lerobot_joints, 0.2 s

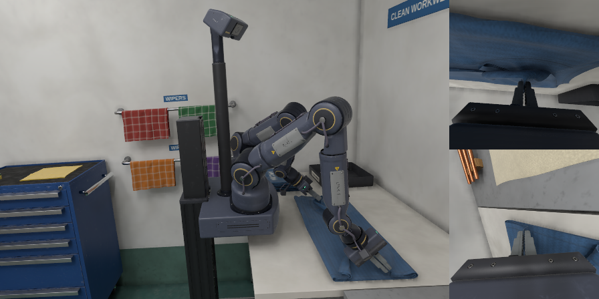R joints 27 45 -16 121 -36 -37 -93, 449 -377 836, 67 0 -74, -74 0 -67, 3. L joints -57 81 -41 142 9 -58 42, 390 129 862, 73 0 -68, 0 100 0, 4. Torso joints 576. Base. Camera 11 -1197 1420, -3 97 -22, 100 2 -7
{"right_j1.pos": 27.4, "right_j2.pos": 45.1, "right_j3.pos": -16.1, "right_j4.pos": 121.1, "right_j5.pos": -36.2, "right_j6.pos": -37.5, "right_j7.pos": -92.8, "right_grip.pos": 3, "left_j1.pos": -57.5, "left_j2.pos": 81.2, "left_j3.pos": -40.7, "left_j4.pos": 142.2, "left_j5.pos": 8.8, "left_j6.pos": -58.1, "left_j7.pos": 42.0, "left_grip.pos": 3, "t1.pos": 575.8, "forward.pos": 0.0, "left.pos": 0.0, "turn_left.pos": 0.0}

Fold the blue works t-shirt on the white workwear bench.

{"right_j1.pos": 28.8, "right_j2.pos": 47.9, "right_j3.pos": -16.2, "right_j4.pos": 121.1, "right_j5.pos": -35.8, "right_j6.pos": -43.0, "right_j7.pos": -94.5, "right_grip.pos": 1, "left_j1.pos": -56.1, "left_j2.pos": 86.8, "left_j3.pos": -37.5, "left_j4.pos": 141.1, "left_j5.pos": 12.7, "left_j6.pos": -62.7, "left_j7.pos": 42.8, "left_grip.pos": 1, "t1.pos": 576.0, "forward.pos": 0.2, "left.pos": 0.0, "turn_left.pos": 0.0}
